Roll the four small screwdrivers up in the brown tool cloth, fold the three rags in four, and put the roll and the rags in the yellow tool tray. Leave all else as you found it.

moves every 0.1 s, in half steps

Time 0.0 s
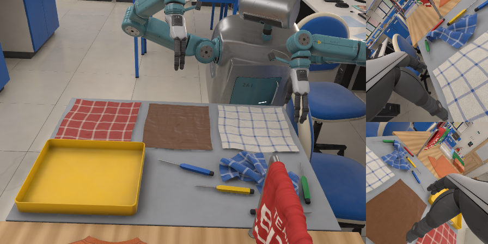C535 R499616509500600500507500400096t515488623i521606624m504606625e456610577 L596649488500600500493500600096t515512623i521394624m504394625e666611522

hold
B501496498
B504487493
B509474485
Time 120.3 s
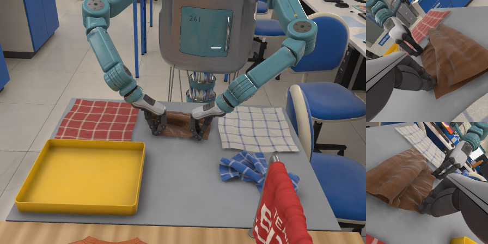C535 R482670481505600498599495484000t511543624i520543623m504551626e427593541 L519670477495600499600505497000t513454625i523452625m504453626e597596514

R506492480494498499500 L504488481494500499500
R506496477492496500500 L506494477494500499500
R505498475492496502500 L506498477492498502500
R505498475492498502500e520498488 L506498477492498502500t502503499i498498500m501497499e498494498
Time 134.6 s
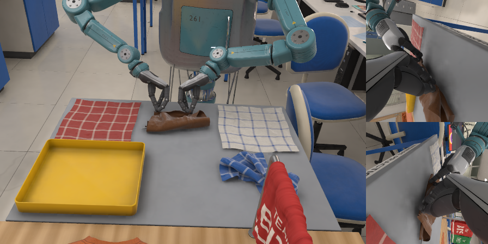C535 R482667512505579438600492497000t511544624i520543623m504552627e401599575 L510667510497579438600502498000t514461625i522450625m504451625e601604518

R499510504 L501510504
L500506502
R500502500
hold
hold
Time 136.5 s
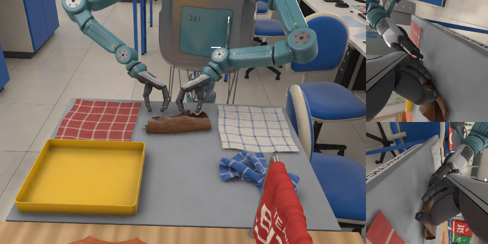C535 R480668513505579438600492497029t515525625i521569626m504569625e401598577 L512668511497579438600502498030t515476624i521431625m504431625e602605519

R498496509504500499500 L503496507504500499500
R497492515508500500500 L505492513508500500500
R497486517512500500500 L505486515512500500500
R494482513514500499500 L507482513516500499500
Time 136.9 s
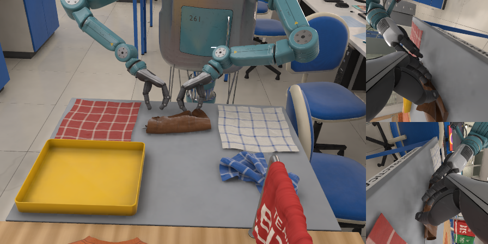C535 R480666515505582443600492496029t515525625i521569626m504569625e400595576 L512667513497582443600502498030t515476624i521431625m504431625e603603518

R491478506518500501500 L507476507518500499500
R489474498520500500500 L508474500520500500500
R486472492520500500500 L507472497520500500500
R484472493520498500500 L507472495520500500500e510452486
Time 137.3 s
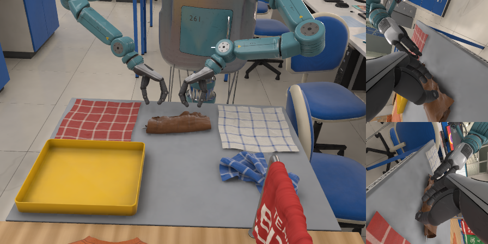C535 R477661516505589454600492495029t515525625i521569626m504569625e399583570 L514662514497589455600502498030t515476624i521431625m504431625e606596516

R486474492518498499500e516418456 L503474495516500499500e506454487
R486478489514502499500e516430466 L503478493514500499500
R486484489510504500500e509458484 L503484495510500500500
R491488494508502500500e500486500 L504488497506500501500
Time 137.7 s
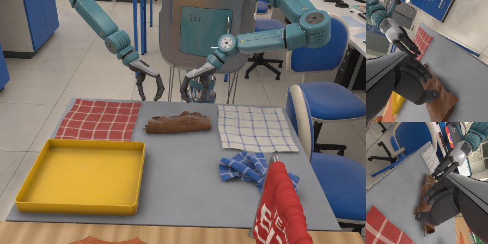C535 R474657515505593463600492494029t515525625i521569626m504569625e402569564 L515657514497593464600502498030t515476624i521431625m504431625e607588514

R496494499e500502502 L502494498504500499500
hold
hold
R500500500
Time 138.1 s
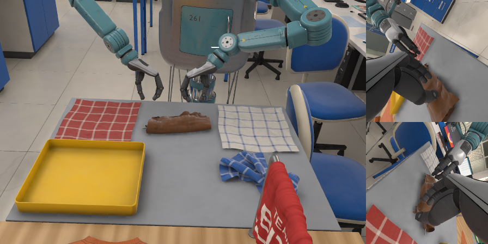C535 R474656514505594466600493494029t515525625i521569626m504569625e402569564 L515656513498594466600502498030t515476624i521431625m504431625e607587514

Rt500505500i500496500m500497500
R495498497502506500500t500507500i500493500m500495500 L506496497
R492496491502512498500t500507500m500495500e500492500 L513492495502498502500
R489492486504518497500t500506499i500493499m500495500e497492505 L521488492504496501500
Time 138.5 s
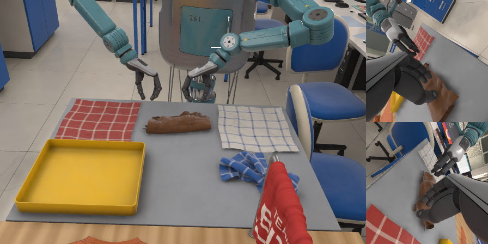C535 R472656513504594466599492488017t515532625i521562626m504564625e402568564 L517655513497594467600503499030t515476624i521431625m504431625e609586514

R485492485506524497500t500506500i500493500m500495500e492506514 L524484487506496501500
R484492483506530497500t500505500i500494500m500495500e485528527 L528482485509494502500
R482494481506534497500t500504500i500494500m500495500 L532482484509492502500
R481496477505534495500t500505500i500493500m500495500 L533484481507494503500
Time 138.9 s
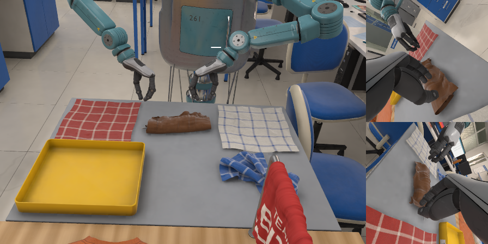C535 R469654509499595470594490466004t515537625i521554626m504558625e399572569 L523651510497596472600504504030t515476624i521431625m504431625e615581516

R483496477505534495500t500505500m500495500 L535484479506494501500
R485498476506534497500t500505500m500495500 L535488479508492500500
R487498476504534497500t500502499m500499499 L535490479506492501500
R489500476504534497500t500506498i500496498m500499499 L534494477507492503500
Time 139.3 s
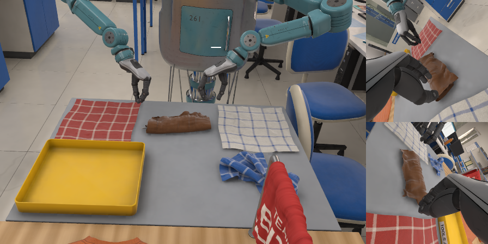C535 R466654504495597474582490444000t515541625i521552626m504553625e398579572 L531649505497597477599505509030t515476624i521431625m504431625e622577519

R491500475504534497500 L534496477507492503500
R493500475504534497500 L534498475506492501500
R495502474502534498500 L534500475506492501500
R495506474502534498500t501504499 L536500475506492501500
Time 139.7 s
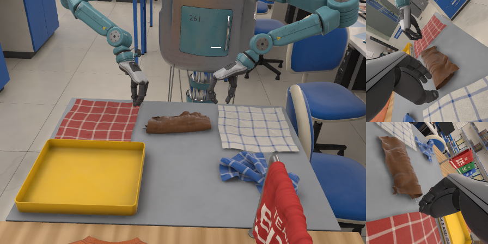C535 R464654499490597479565490425000t515542624i522551625m504553625e399584570 L538649500497598481599506516030t515476624i521431625m504431625e628574522

R495510473504534499500i499496499 L536500473506490501500
R497514472504534499500 L536500473506490501500
R499516472502534500500 L535500471506490501500
R499518472502534500500e521518470 L535500469506490501500
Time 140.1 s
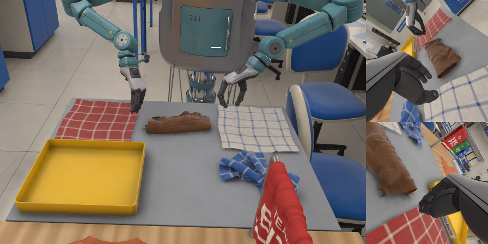C535 R463657493486598484544492411000t515542624i521552626m504553625e403589565 L546649495498599486597506523030t515476624i521431625m504431625e632571525

R499520472502532500500 L535500469504490501500
R499520472502532500500 L533500469504492501500e512498510
R499520474502530500500i500497499 L531500472504492501500e512502510
R502518477502524500500 L526500477504492499500
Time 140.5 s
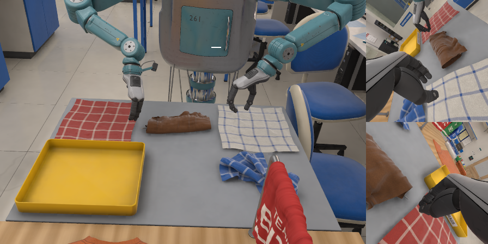C535 R463661487484598489522493403000t515542624i521552626m504553625e408593559 L553649489497599489595506530030t515476624i521431625m504431625e635570527

R501514482502520502500 L523500481504494499500
R502510487500514502500 L515500485502496500500
R500508492500510500500 L510500490500496500500
Rt501503499 L505500495500498500500
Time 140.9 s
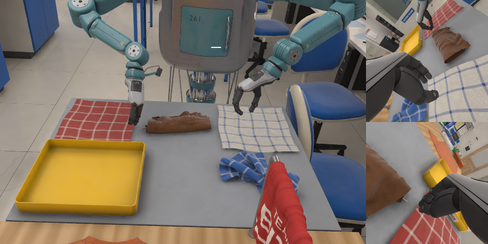C535 R463663485483598492513494401000t515542624i522552626m504553625e412595556 L556649486498600490594505532030t515476624i521431625m504431625e636570528

hold
R500500500
hold
hold
R502504500498506500500
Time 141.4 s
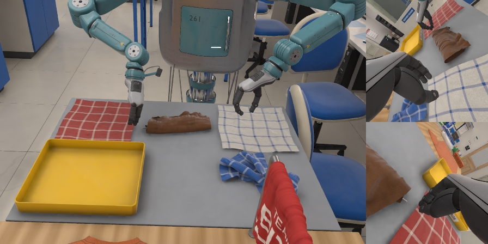C535 R463664485483598492513494401000t515542624i522552626m504553625e412595555 L556649486498600490594505533030t515476624i521431625m504431625e636570528

R504508499498512498500
R506512499498516498500
R506514499496520499500
R508516500496518499500
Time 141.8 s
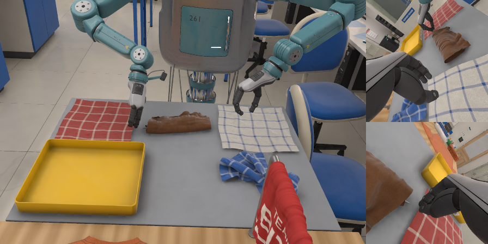C535 R464666485483598492499491400000t515542624i522552626m504553625e414599554 L556649486498600490594505533030t515476624i521431625m504431625e636570528

R513516502498514498500
R513516502498508500500
R513514502500504500500
R515508503
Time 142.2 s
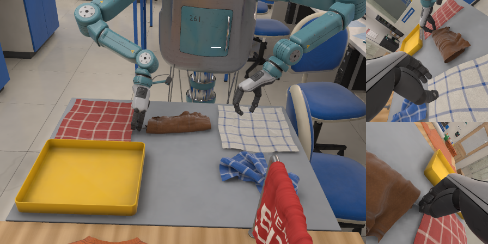C535 R467669485483598492494491401000t515542624i522552626m504553625e418602553 L556649486498600490594505533030t515476624i521431625m504431625e636570528

R519504504
R521502504
R521500504t500503499i500497499m500499500
R519498504t501504499e510498490
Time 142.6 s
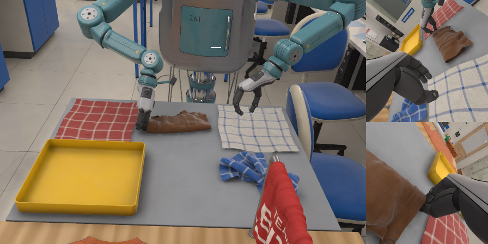C535 R471670486483598492494491401000t514544624i522550625m504553625e420604552 L556649486498600490594505533030t515476624i521431625m504431625e636570528

R517498505t501503499i499496499
R515500503t501503499i499496499
R511500502
R508498500
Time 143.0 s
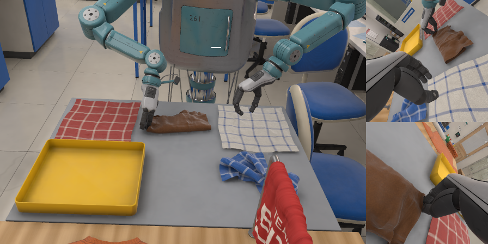C535 R474669487483598492494491401000t514544624i521548625m504553625e422604550 L556649486498600490594505533030t515476624i521431625m504431625e636570528

R506498501
hold
hold
hold
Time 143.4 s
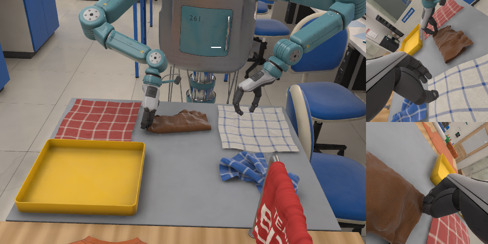C535 R474669487483598492494491401000t513543624i521548625m504553625e422604550 L556649486498600490594505533030t515476624i521431625m504431625e636570528

hold
R496500499
R489500498
R485498497
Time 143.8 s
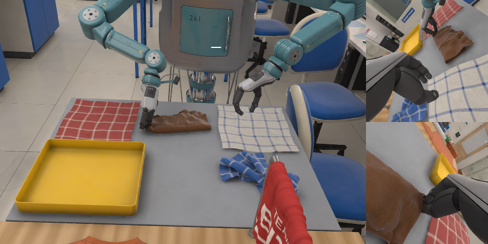C535 R473669486483598492494491401000t512543624i521549625m504553625e421604550 L556649486498600490594505533030t515476624i521431625m504431625e636570528

R485496497t503505499
R489490498502498500500t503506498i499495498
R492486500502496498500t503507498m500499499
R494484499504494497500t504508498i499494498m500498499
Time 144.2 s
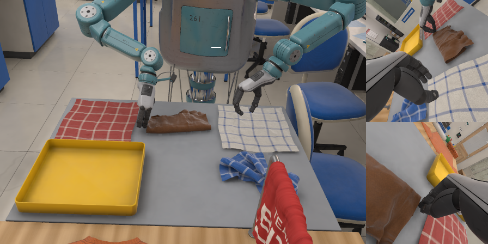C535 R471667486484598493496492400000t512543624i521548625m504553625e419602551 L556649486498600490594505533030t515476624i521431625m504431625e636570528

R496484499506494497500t504509497i499494498
R498488498504496497500t504510496
R498492500504496497500t504506498i500497499m501499500
R500494500t503502499i501500499m501500500
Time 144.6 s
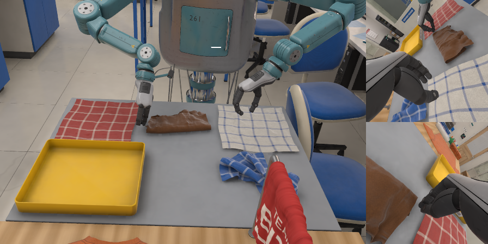C535 R470665486486599495499495400000t512544623i521549625m504553625e417600552 L556649486498600490594505533030t515476624i521431625m504431625e636570528

Ri501500500
R500500500t503502499
Ri500501500
R500500500t502501499i500501500
R502494502500498498500t501488503i502515504m499512503
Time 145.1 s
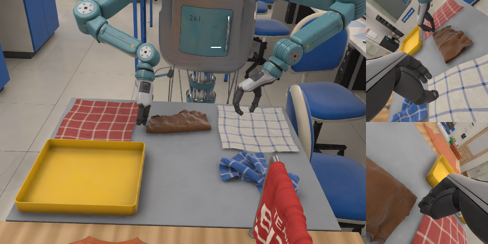C535 R470665486486599495499495400000t512542623i522548625m505553625e417600552 L556649486498600490594505533030t515476624i521431625m504431625e636570528

R507486503502496498500t500463503i502539504m499536504
R509478502502496498500t502448500i502553500m500547501
R513474504501494496500t501457496i500539497
R517476505503492493500t502477495i498523494m500521496
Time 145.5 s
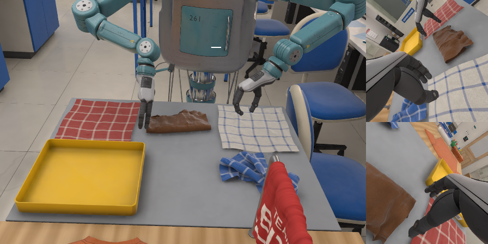C535 R473660487489599496503496400094t514492624i524600626m504600627e416598552 L556649486498600490594505533030t515476624i521431625m504431625e636570528

R522480506503492493500t501492498e498484492
R527486505503492495500
R530492506503492495500
R532494506503492495500t501501500i499504499
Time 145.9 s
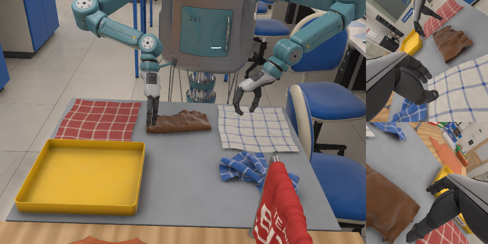C535 R479657488493600497509498400096t515487623i522602625m504606625e417596550 L556649486498600490594505533030t515476624i521431625m504431625e636570528

R534496506503492495500
R536496505503492495500i500503499
R538496505503492495500
R538498505503492495500
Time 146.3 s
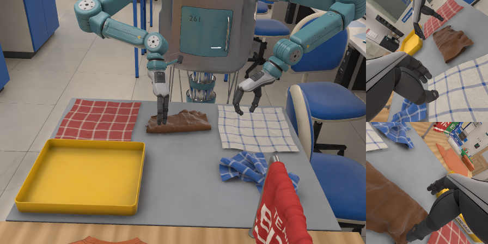C535 R487656490497600499515500401096t515488623i521606624m504607625e419596548 L556649486498600490594505533030t515476624i521431625m504431625e636570528

R538500505503492495500
R536502507501492496500
R534502508500492498500
R532504506500494498500
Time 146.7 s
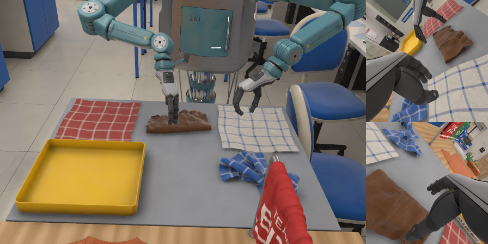C535 R494656491499600500521500402096t515488623i521606624m504607625e423598546 L556649486498600490594505533030t515476624i521431625m504431625e636570528

R529508505500494498500
R525508505500494498500e513502491
R519508504
R515504501500498500500
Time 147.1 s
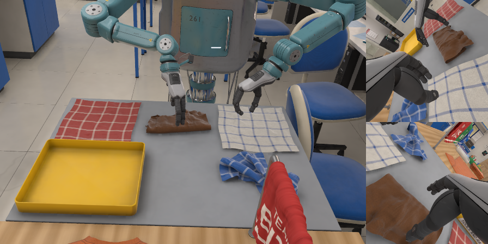C535 R499658492500600500524500403096t515488623i521606624m504607625e426599544 L556649486498600490594505533030t515476624i521431625m504431625e636570528

R509504502500498500500
R504502501
hold
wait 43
R500502500
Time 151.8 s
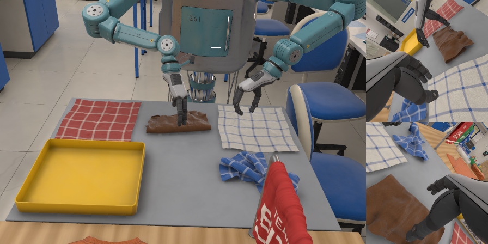C535 R500659492500600500525500403096t515488623i521606624m504607625e427599543 L556649486498600490594505533030t515476624i521431625m504431625e636570528

R500506500
R500512502498500498500
R500516502
R499520504496500499500
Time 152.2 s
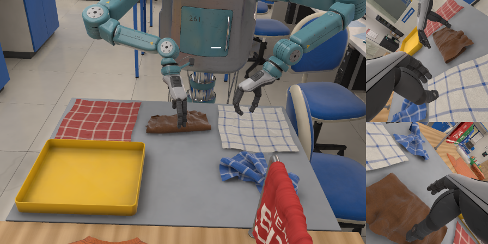C535 R500661492501600499525499403096t515488623i521606624m504607625e427601544 L556649486498600490594505533030t515476624i521431625m504431625e636570528

R498524502
R498528502
R500526500498500500500
R502524500
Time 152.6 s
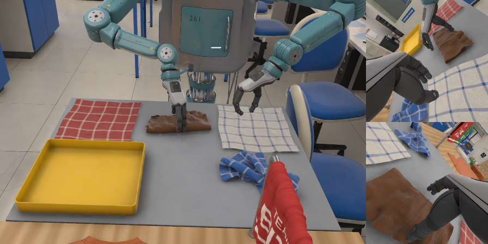C535 R500667493501600497525497403096t515488623i521606624m504607625e427604546 L556649486498600490594505533030t515476624i521431625m504431625e636570528

R500520500
R500516500
R500512500
R500508502
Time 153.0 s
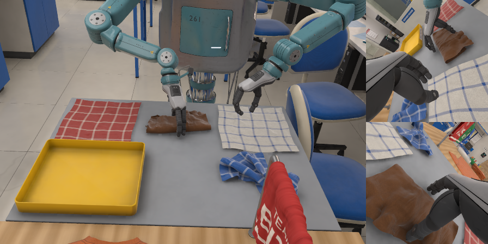C535 R500670493501600497525497403096t515488623i521606624m504607625e428606546 L556649486498600490594505533030t515476624i521431625m504431625e636570528

R500504500
R500502500
hold
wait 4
R498500502t500504501i500499500m500499500
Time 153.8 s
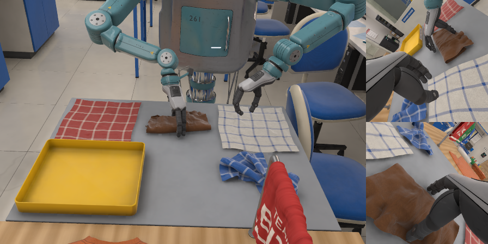C535 R500670493501600497525497403096t515488623i521606624m504607625e428606547 L556649486498600490594505533030t515476624i521431625m504431625e636570528

R499500506t500512501i500494501m500493500
R500500508t500517501i500489501m500488500
R499500506t500515501i500486501m500488500
R497500507498500498500t500514500i500488500m500488500
